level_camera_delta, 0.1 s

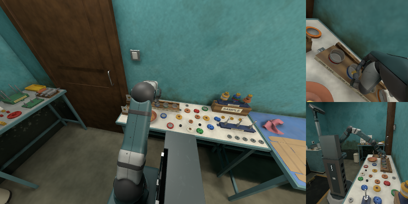R 32 632 753, 0 100 -1, 20 1 98, 3, tips 17 33 106, 18 59 108, 6 43 67. Base. Head -79 39. Camera 1497, 0 63 77, 100 0 0

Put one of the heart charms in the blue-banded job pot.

R509511517501500500497t501502499i501497499m500500500 B500500500 E500500
